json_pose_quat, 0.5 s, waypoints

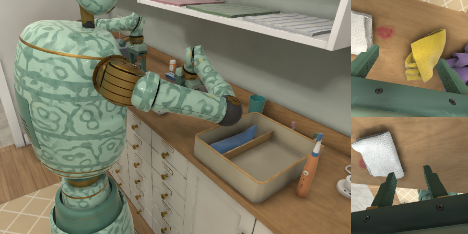R 437 -32 108, -1 37 -93, 2 -93 -37, 48. L 404 277 150, 1 -3 -100, 0 100 -3, 100. Base. Camera -200 -855 600, 52 70 -49, 81 -58 3
{"right": {"position": [0.437, -0.032, 0.108], "rotation": [0.187, -0.982, -0.013, 0.003], "gripper": 0.048}, "left": {"position": [0.404, 0.277, 0.150], "rotation": [0.003, 0.000, 1.000, -0.013], "gripper": 0.100}, "base": [0.000, 0.000, 0.000]}

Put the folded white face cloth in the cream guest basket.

{"right": {"position": [0.438, 0.031, 0.074], "rotation": [0.154, -0.988, -0.015, 0.000], "gripper": 0.044}, "left": {"position": [0.401, 0.295, 0.162], "rotation": [-0.001, 0.005, 1.000, 0.000]}}
